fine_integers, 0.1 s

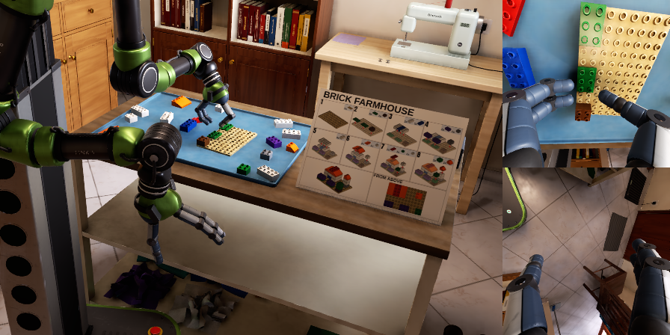R 307 -227 122, 52 -2 -86, 86 -3 52, 126, tips 0 -75 146, 12 74 147, -12 74 147. L 281 527 53, 1 -1 -100, 91 -42 2, 32, tips 0 25 130, 12 -24 131, -12 -24 131. Base. Camera 440 -1108 817, -1 87 -49, 100 5 7
30710,-22652,12231,19408,18811,5219,12610,0,-7487,14558,1152,7367,14673,-1152,7368,14672,28087,52654,5274,26310,16829,59,3199,0,2495,12965,1151,-2420,13091,-1151,-2409,13058,0,0,0

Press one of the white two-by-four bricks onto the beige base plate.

30714,-22639,12219,19409,18812,5223,12610,0,-7483,14560,1152,7360,14675,-1152,7360,14675,28090,52656,5247,26314,16831,72,7687,0,5582,14557,1151,-5411,14686,-1152,-5449,14653,-10,-1,-1
